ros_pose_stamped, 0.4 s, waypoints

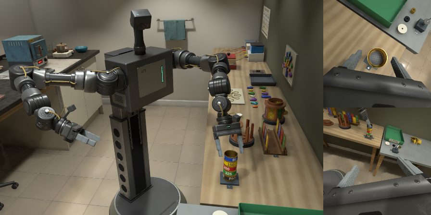R 312 -523 1105, 72 51 -46, 68 -62 39, 110. L 690 -116 992, 46 -34 -82, -60 -80 0, 85. Base. Camera 1164 -1028 1673, -63 66 -42, 74 67 -5
right_pose: {position: {x: 0.3125, y: -0.5234, z: 1.1051}, orientation: {x: -0.735, y: -0.436, z: -0.518, w: 0.041}}
right_gripper: {position: 0.1100}
left_pose: {position: {x: 0.6903, y: -0.1162, z: 0.9916}, orientation: {x: 0.906, y: -0.300, z: 0.285, w: 0.093}}
left_gripper: {position: 0.0846}
base: {forward: 0.0000, left: 0.0000, turn_left: 0.000}

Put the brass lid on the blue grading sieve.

right_pose: {position: {x: 0.3122, y: -0.5229, z: 1.1055}, orientation: {x: -0.735, y: -0.437, z: -0.518, w: 0.041}}
left_pose: {position: {x: 0.6607, y: 0.0177, z: 1.0688}, orientation: {x: 0.915, y: -0.267, z: 0.290, w: 0.088}}
